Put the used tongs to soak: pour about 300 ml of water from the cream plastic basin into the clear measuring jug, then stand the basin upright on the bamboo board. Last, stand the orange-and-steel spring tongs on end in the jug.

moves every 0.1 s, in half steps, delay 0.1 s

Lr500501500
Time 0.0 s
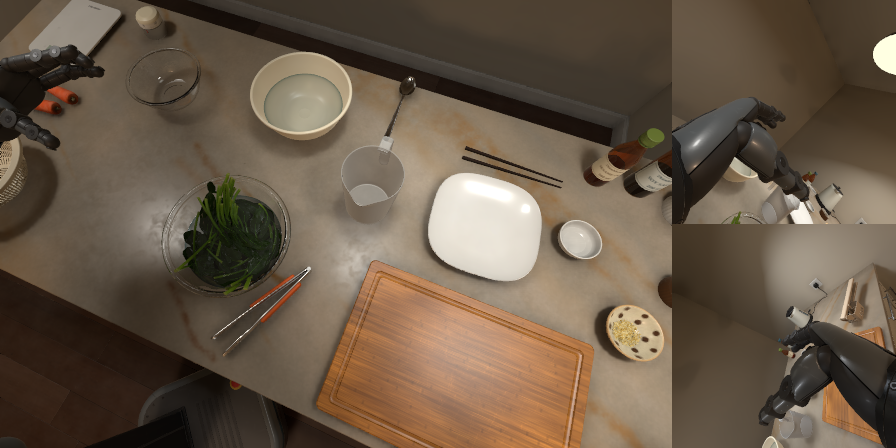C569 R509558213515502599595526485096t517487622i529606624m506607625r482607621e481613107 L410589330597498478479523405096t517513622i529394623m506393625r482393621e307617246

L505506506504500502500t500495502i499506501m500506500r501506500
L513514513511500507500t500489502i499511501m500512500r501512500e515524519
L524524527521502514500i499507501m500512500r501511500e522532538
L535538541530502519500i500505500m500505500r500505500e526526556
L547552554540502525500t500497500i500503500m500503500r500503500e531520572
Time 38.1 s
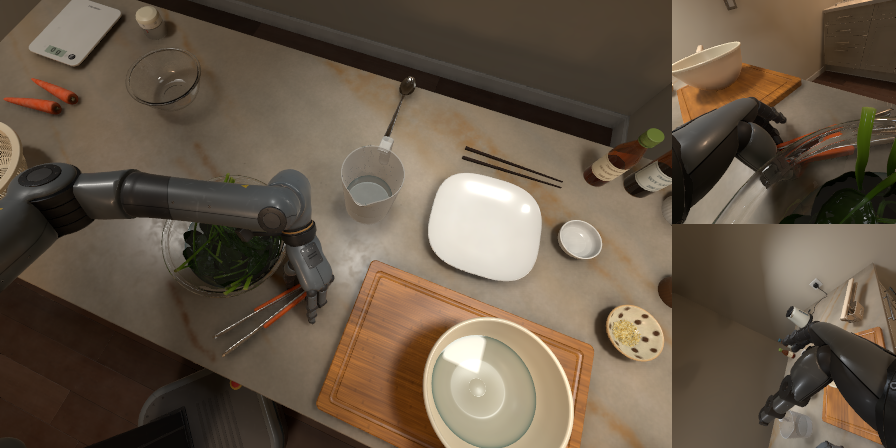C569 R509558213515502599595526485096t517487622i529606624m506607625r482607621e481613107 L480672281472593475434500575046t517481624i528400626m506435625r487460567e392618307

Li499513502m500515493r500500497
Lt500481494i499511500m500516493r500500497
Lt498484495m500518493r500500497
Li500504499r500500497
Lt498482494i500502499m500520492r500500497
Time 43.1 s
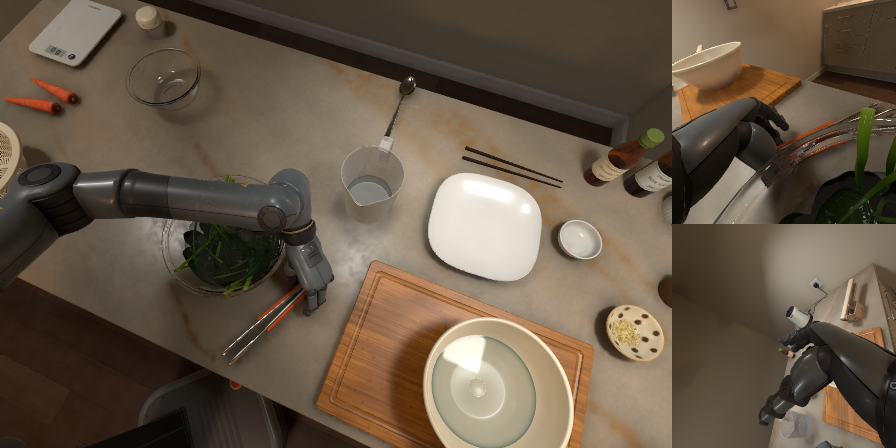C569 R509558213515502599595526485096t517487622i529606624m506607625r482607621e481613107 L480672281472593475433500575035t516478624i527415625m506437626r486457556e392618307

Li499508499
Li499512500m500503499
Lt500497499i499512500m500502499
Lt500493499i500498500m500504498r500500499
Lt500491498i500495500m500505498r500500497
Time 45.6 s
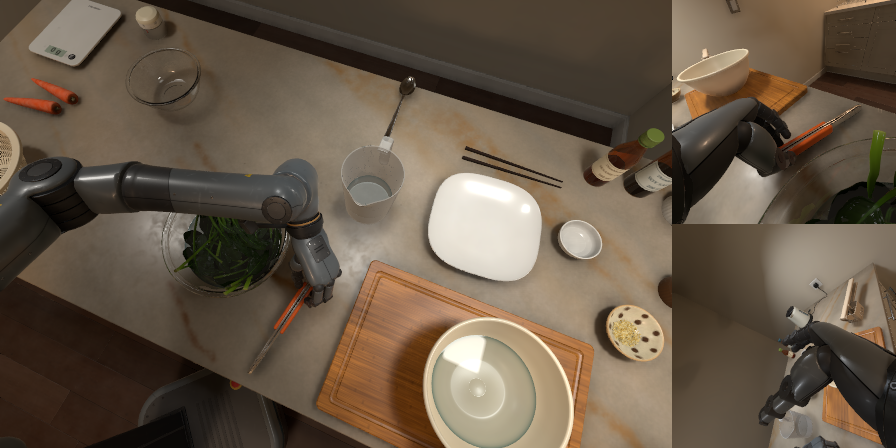C569 R509558213515502599595526485096t517487622i529606624m506607625r482607621e481613107 L486661282472593475433500575017t517469623i525433623m506438626r487458557e398613307

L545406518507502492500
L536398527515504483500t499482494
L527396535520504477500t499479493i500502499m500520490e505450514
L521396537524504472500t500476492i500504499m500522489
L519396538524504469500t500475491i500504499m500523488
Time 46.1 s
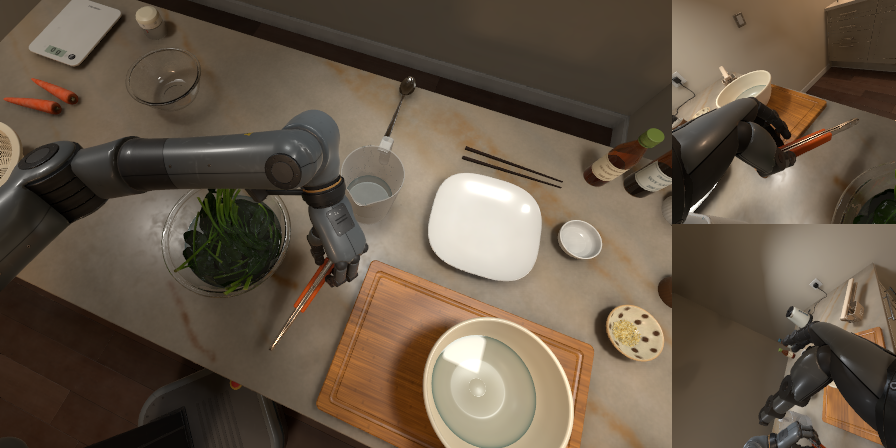C569 R509558213515502599595526485096t517487622i529606624m506607625r482607621e481613107 L496635289484598487435500576016t517469623i525435623m506438626r486457557e403602309

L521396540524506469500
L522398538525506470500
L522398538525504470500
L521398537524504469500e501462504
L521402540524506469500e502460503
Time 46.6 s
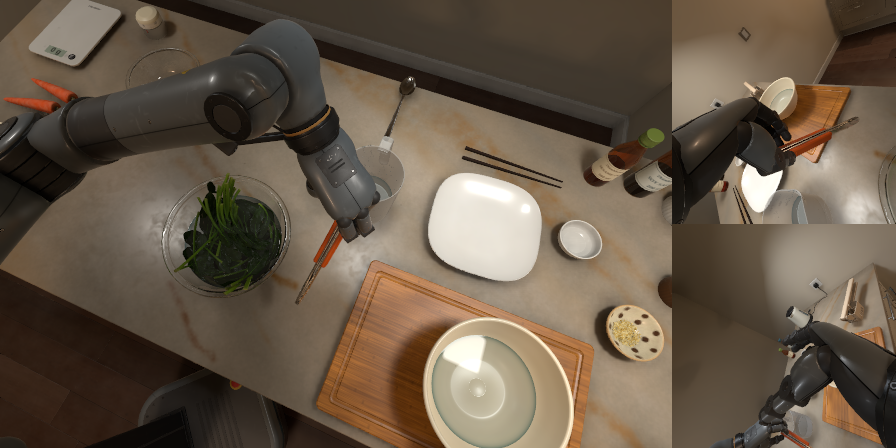C569 R509558213515502599595526485096t517487622i529606624m506607625r482607621e481613107 L502607300513599510439500579014t517469623i525438622m506438626r486457557e402592311

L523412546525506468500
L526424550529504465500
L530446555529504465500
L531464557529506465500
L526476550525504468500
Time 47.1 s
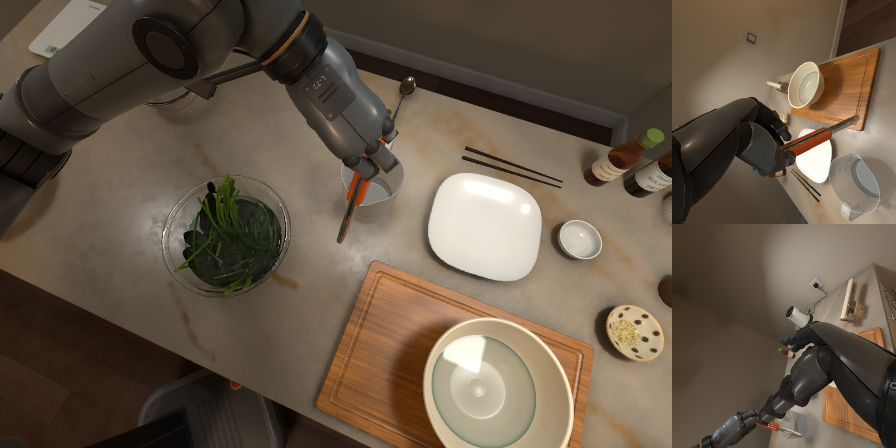C569 R509558213515502599595526485096t517487622i529606624m506607625r482607621e481613107 L510586314542585532443497582014t517469623i525438622m506438626r486457557e402587311

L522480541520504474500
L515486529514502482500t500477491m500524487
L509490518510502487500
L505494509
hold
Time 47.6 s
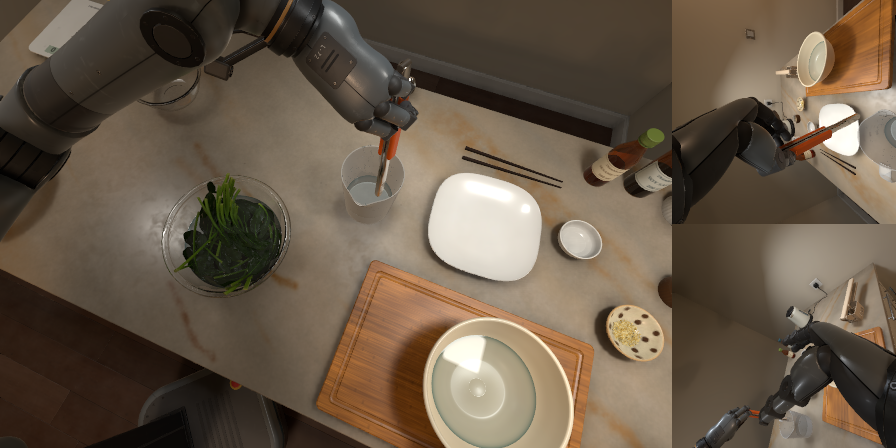C569 R509558213515502599595526485096t517487622i529606624m506607625r482607621e481613107 L515582324558570543445495583014t517468623i525438622m506437626r486457557e401589312

hold
hold
L504504512502500503500
L510510525506502508500
L516520541509506515500
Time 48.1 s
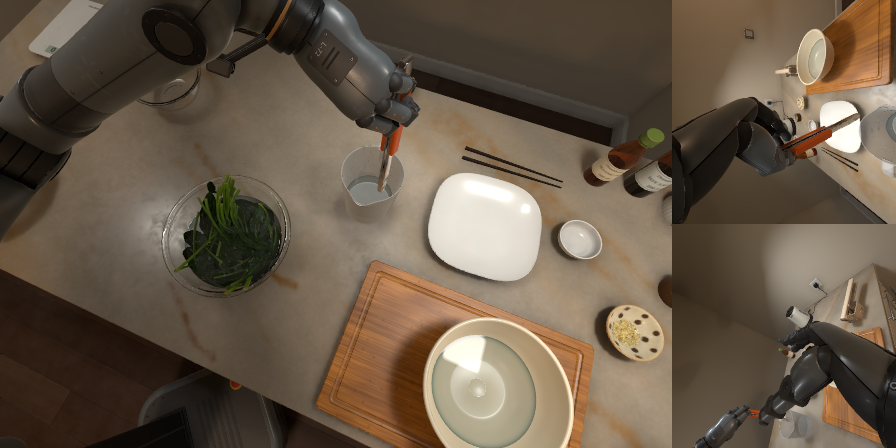C569 R509558213515502599595526485096t517487622i529606624m506607625r482607621e481613107 L516582326557570543445493583014t517468623i525438622m506437626r486457557e403588311

L520534548509506518500
L514552535507504512500m500525486
L505570516
L501576507499500506500
L504570505496500508500e503516498
